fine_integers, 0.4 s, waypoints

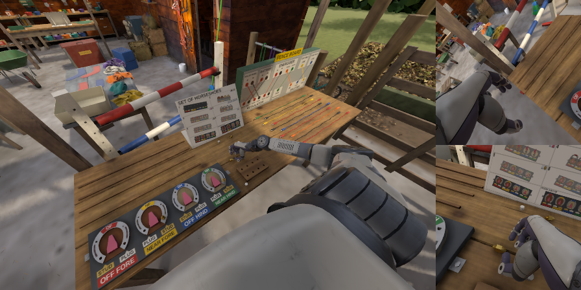R 495 -405 882, 2 46 -89, 100 -1 2, 14, tips 17 26 107, 17 68 107, 6 43 74, -10 40 66, -22 39 60. L 530 400 1196, 0 0 -100, -94 34 0, 67, tips 15 -6 124, 24 -87 126, 6 -88 125, -10 -41 66, -22 -39 60. Base. Camera 115 -44 1573, 55 -37 -75, -55 -83 0
49500,-40539,88222,-19630,-19597,-5047,1433,1685,2615,10668,1744,6762,10750,611,4333,7433,-987,4003,6593,-2161,3933,5986,52992,39983,119609,-17973,25736,-27,6674,1475,-588,12435,2416,-8719,12553,625,-8805,12492,-990,-4057,6580,-2166,-3949,5953,0,0,0

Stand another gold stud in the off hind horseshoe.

49412,-38521,87560,-19501,-19665,-5124,1416,1689,2641,10589,1697,6747,10780,599,4343,7479,-988,4006,6581,-2144,3934,5998,52982,39991,119608,-17973,25737,-29,6671,1480,-600,12437,2413,-8724,12550,628,-8787,12490,-993,-4062,6562,-2103,-3941,5899,0,-4,-1
